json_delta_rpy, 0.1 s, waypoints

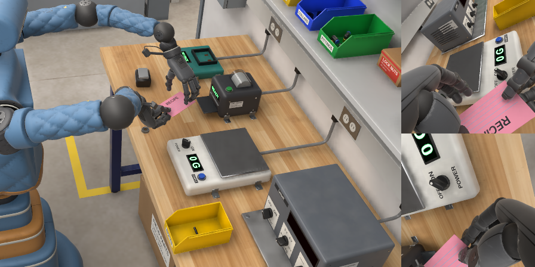R 590 -62 135, 87 47 -17, -8 -20 -98, 0, tips 17 42 122, 24 56 124, 6 53 124, -13 50 121. L 643 -15 172, 1 -1 -100, -50 87 -1, 76, tips 16 0 124, 28 -93 125, 6 -93 125, -17 -93 121. Camera 86 -1420 1346, 32 67 -67, 94 -33 12

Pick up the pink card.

{"right": {"position": {"x": -11.5, "y": -30.1, "z": 3.6}, "rotation": {"roll": 0.3, "pitch": 0.1, "yaw": 0.1}, "thumb": {"thumb_x": 4.3, "thumb_y": 29.7, "thumb_z": -16.8}, "index": {"index_x": -1.9, "index_y": -18.2, "index_z": -8.8}, "middle": {"middle_x": 0.0, "middle_y": -10.2, "middle_z": -5.4}, "ring": {"ring_x": 0.0, "ring_y": -4.8, "ring_z": -2.2}}, "left": {"position": {"x": 0.0, "y": 20.4, "z": 34.6}, "thumb": {"thumb_x": 0.1, "thumb_y": -0.1, "thumb_z": 0.0}, "index": {"index_x": -0.4, "index_y": 0.2, "index_z": -0.2}, "middle": {"middle_x": 0.0, "middle_y": 0.4, "middle_z": -0.2}, "ring": {"ring_x": 0.1, "ring_y": 0.2, "ring_z": -0.1}}}
